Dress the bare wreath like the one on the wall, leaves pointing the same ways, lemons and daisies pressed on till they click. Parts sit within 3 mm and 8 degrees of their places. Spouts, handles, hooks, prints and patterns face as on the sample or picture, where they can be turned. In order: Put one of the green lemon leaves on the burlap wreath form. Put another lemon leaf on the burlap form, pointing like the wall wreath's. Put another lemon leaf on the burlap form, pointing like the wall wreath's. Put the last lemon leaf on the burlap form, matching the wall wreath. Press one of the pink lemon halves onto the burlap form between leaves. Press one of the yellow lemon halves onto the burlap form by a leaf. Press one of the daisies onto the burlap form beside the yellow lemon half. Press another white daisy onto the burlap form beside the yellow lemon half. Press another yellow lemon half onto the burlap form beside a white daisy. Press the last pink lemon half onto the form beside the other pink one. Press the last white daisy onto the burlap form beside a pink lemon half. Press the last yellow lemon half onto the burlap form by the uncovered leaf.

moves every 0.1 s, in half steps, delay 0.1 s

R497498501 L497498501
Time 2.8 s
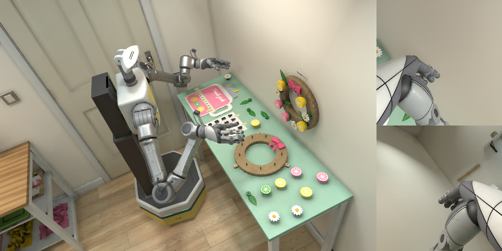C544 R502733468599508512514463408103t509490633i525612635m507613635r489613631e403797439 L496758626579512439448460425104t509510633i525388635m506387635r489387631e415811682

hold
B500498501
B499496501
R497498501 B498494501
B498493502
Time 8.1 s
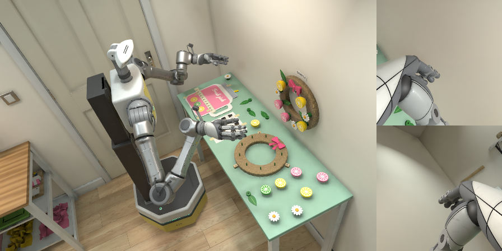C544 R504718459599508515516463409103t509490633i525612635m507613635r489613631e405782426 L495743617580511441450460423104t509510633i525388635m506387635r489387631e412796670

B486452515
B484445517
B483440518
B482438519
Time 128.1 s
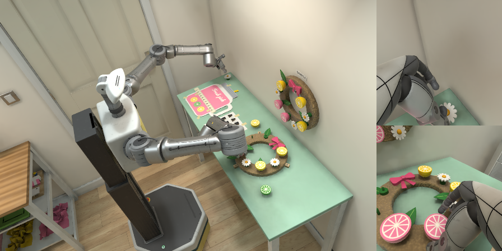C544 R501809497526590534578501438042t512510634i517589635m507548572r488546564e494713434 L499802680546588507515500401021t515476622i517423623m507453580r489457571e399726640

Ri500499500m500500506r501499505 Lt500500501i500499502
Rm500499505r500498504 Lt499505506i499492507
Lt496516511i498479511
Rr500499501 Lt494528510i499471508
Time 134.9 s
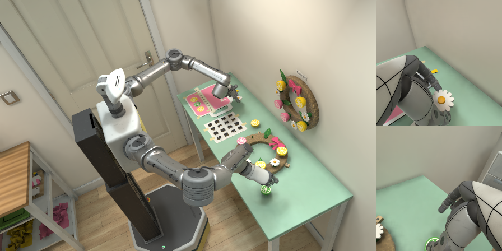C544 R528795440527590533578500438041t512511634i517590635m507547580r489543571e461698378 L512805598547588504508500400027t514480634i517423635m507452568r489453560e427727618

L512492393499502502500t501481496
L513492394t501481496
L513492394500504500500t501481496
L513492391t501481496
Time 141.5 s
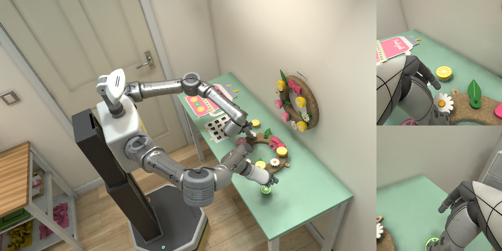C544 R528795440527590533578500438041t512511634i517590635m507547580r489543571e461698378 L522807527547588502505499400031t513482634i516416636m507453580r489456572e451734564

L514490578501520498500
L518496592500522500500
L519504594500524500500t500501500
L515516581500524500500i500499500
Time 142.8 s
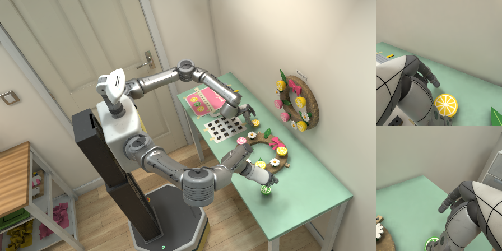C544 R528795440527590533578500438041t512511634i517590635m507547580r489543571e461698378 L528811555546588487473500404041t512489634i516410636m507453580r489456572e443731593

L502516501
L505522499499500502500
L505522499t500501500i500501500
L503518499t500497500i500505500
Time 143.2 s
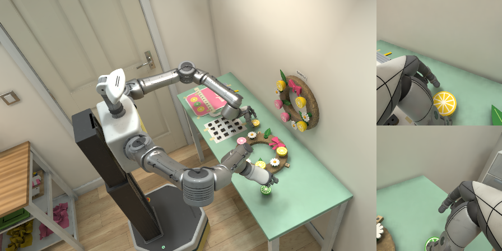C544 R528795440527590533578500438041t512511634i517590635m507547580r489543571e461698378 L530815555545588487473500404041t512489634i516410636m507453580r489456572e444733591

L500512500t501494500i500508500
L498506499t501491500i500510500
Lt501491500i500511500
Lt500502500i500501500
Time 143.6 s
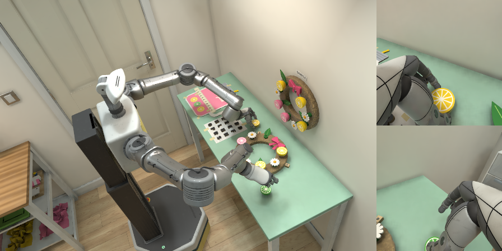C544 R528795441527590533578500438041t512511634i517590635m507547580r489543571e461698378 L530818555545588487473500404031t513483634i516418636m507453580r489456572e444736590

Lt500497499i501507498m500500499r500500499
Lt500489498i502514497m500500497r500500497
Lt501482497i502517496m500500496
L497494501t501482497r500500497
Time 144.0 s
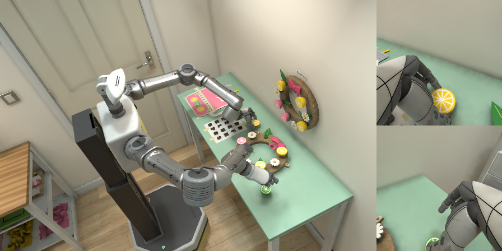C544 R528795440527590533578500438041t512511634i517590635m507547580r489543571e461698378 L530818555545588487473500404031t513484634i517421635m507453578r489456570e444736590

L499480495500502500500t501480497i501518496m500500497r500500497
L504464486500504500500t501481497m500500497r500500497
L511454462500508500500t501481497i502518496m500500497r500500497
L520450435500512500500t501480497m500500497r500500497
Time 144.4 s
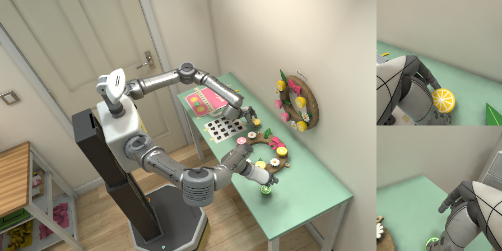C544 R528795441527590533578500438041t512511634i517590635m507547580r489543571e461698378 L531813553545588486471500404030t513483634i515421635m507453574r489456566e444733590

L526454416500514500500t501480497m500500497r500499497
L529462411498512499500t501481497m500500497r500499497
L527472418499512497500t501481497m500500497
L523480430501512498500t501481497m500499498r500499498
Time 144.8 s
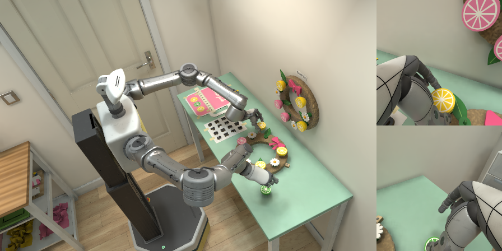C544 R528795440527590533578500438041t512511634i517590635m507547580r489543571e461698378 L537805534543588482462499408030t513483634i516421635m507453570r489455562e448729579

L515494451500510500500t501481497m500499498
L507504469498508499500t501481497m500499499r499498499
L503504488t501481497
Lt501481497
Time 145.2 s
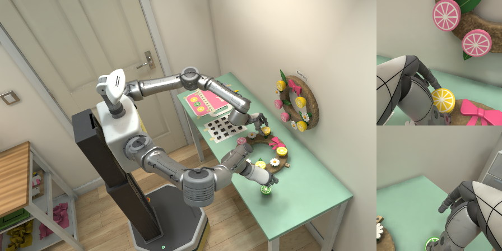C544 R528795440527590533578500438041t512511634i517590635m507547580r489543571e461698378 L540804524542588479456500410030t513483634i516421635m507452568r489454560e450730570

Lt501481497
Lt501481497
Lt501481497
Lt501481497
L496498502t501481497
Lt501481497
Lt501481497
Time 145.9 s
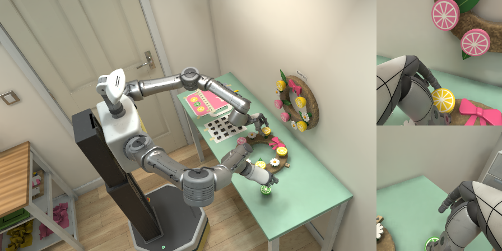C544 R528795440527590533578500438041t512511634i517590635m507547580r489543571e461698378 L541804524542588479456500410030t513483634i516421635m507452568r488453560e450730570

Lt501481497
Lt501481497
Lt501481497
Lt502475495i503524494
L496500502499498502500t502474495i503525494
L496504502499496502500t502474495
L497506501t501475495i503524494
L497506501500498500500t501478496i503521495
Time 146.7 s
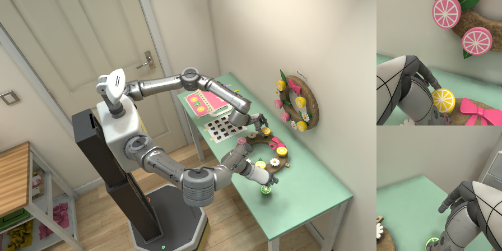C544 R528795440527590533578500438041t512511634i517590635m507547580r489543571e461698378 L540805524542588479457499410030t513483634i516422635m507452568r488453560e450731570

L496506502t501481497i502518496
L496508502t501481497i502517496
L497510501t502472494i503526493
L497510501t502470493i504527492
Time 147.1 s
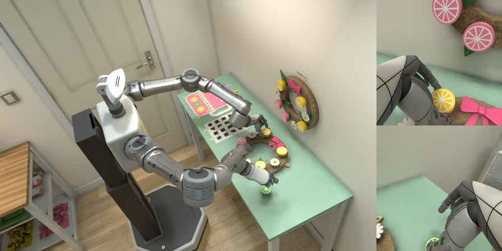C544 R528795440527590533578500438041t512511634i517590635m507547580r489543571e461698378 L540807525542589479458499409030t513483634i516422635m507452568r488453560e450732569

L497508501t503469493i504529492
L497508501t502469493
L497508501t503470493i503529491
L497512501t503470493
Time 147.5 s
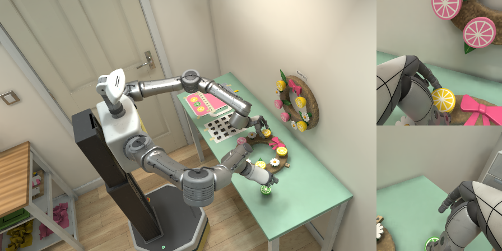C544 R528794440527590533578500438041t512511634i517590635m507547580r489543571e461698378 L540809525542588479458499409030t513482634i517422636m507452568r488453560e450733568

L497518501t503470493e498526496
L497520501t502471493e499526495
L499500502500500500500t502471494i502530491e500504496
Lt502471494i502530491
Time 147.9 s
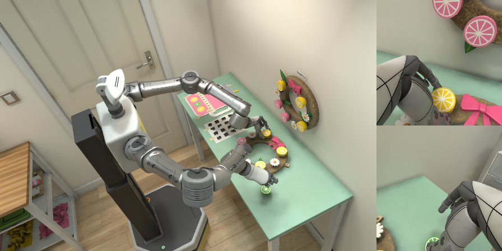C544 R527794440527590533578500438041t512511634i517590635m507547580r489543571e461699378 L540809525542588479458499409029t513482634i518422635m507452568r488453560e450735569

Lt502470494
Lt502470493
Lt502469493
Lt502469493
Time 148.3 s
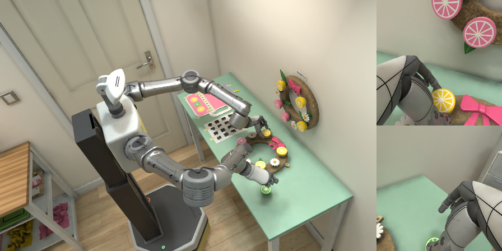C544 R528795440527590533578500438041t512511634i517590635m507547580r489543571e461698378 L541809525542588479457499409030t513483634i516422635m507452568r488453560e450734569

Lt502471494i504528492
Lt501486498i502514497
L497504501t500501500i500500501
Li500499500
hold
L497498501t500501500i500500499
Li500499500
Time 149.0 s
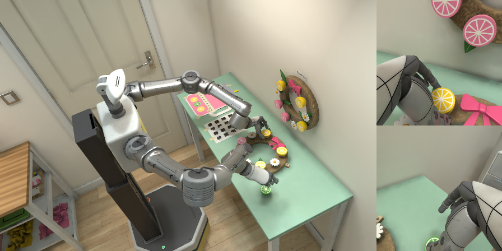C544 R528795440527590533578500438041t512511634i517590635m507547580r489543571e461698378 L541810525542588479458499409033t513485634i516420635m507452568r488453560e450735569

L496494500t499504500i500495500m500500501r500501501
Lt499506500i500489500m500501506r500502505
Lt499504500i500491500m500502508r501503507
Lt500501500i500496500m500501508r501502507
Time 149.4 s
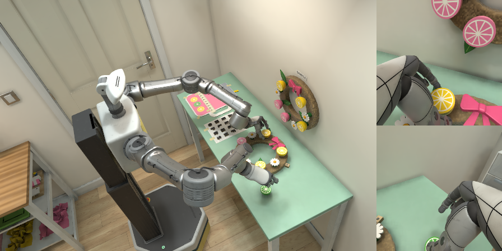C544 R528795440527590533578500438041t512511634i517590635m507547580r489543571e461698378 L540809524542588479458499409042t512490634i516412635m507453572r489455564e450734569

Lt500498500m500500506r500501505
L491490499500502500500r500500504
L481478496500504500500m500500502
L465466489500510500500m500500501
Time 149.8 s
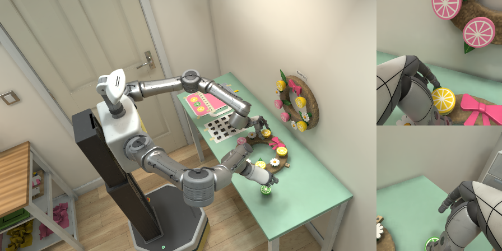C544 R528795440527590533578500438041t512511634i517590635m507547580r489543571e461698378 L539808524542588479457499410041t512489634i516410635m507453579r489456571e450734569

L445460479500516500500
L428456472500518500500
L419454469499520502500
R497498501 L415452467499520502500
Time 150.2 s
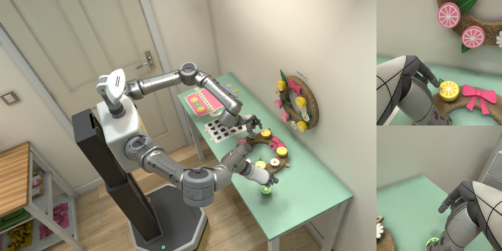C544 R528795441527590533578500438041t512511634i517590635m507547580r489543571e461698378 L527800519540588474447499415041t512489634i516410635m507453580r489456571e449726577

L415456467499520502500
L422460471500520500500
L432466474502520501500
L447474480501516503500
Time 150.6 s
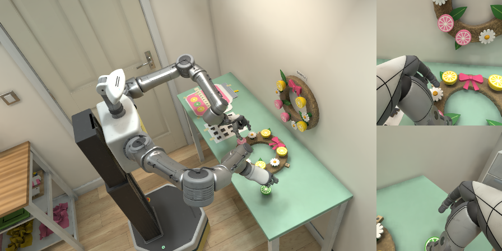C544 R528795440527590533578500438041t512511634i517590635m507547580r489543571e461698378 L510791512536588469435499424041t512489634i516410635m507453580r489456571e447718583

L463482488499512502500
L479488492499508502500
L490494497
hold
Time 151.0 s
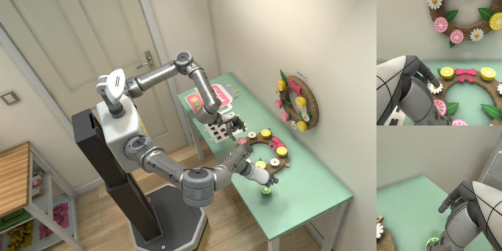C544 R528795441527590533578500438041t512511634i517590635m507547580r489543571e461698378 L504788509532588466429498429041t512489634i516410635m507453580r489456571e446714586

L497498501
hold
hold
hold
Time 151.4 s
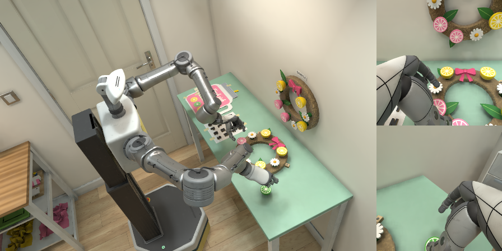C544 R528795441527590533578500438041t512511634i517590635m507547580r489543571e461698378 L504788509532588466429498429041t512489634i516410635m507453580r489456571e446714586

hold
hold
hold
hold
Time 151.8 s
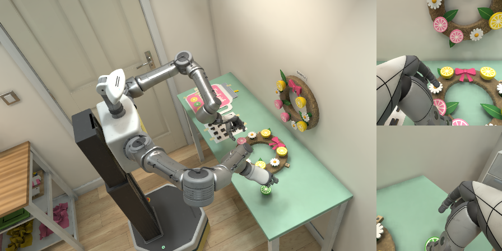C544 R528795441527590533578500438041t512511634i517590635m507547580r489543571e461698378 L504788509532588466429498429041t512489634i516410635m507453580r489456571e446714586

done
